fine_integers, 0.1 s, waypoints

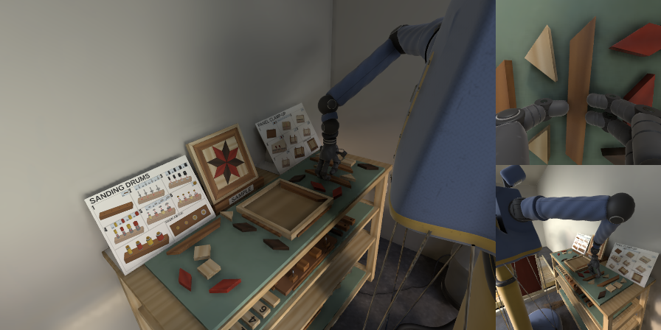R 486 -485 28, 0 0 -100, 29 96 0, 26, tips 0 -26 158, 15 22 159, -15 22 160. Camera 132 752 773, 49 -74 -46, -86 -51 -10
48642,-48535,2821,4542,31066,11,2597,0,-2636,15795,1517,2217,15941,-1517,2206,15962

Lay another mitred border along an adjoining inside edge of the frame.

48595,-48598,3033,4545,31062,25,1112,0,-2096,15623,1517,1773,15826,-1517,1870,15844
